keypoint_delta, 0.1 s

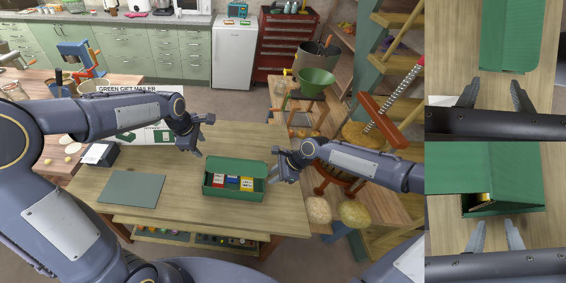R 232 631 405, -36 92 13, 14 -8 99, 30. L -42 484 435, 31 92 22, -14 27 -95, 50. Base. Head 11 47. Camera 741, 0 73 69, 100 0 0

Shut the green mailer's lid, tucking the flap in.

R501500501499500500499500500 L564488492475506503473507504 B500500500
